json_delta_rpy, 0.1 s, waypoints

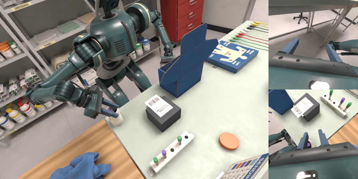R 357 -365 951, 47 45 -75, 71 -71 2, 36. L 266 203 707, 46 -79 -42, -87 -50 0, 94. Base. Camera 723 -526 1414, -56 45 -70, 75 63 -20

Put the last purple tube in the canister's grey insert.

{"right": {"position": {"x": 49.6, "y": -3.3, "z": -4.9}, "rotation": {"roll": 1.3, "pitch": 0.0, "yaw": 0.5}}, "left": {"position": {"x": 0.2, "y": -1.2, "z": -0.5}}, "base": {"forward": 0.2, "left": -0.3, "turn_left": 0.0}}
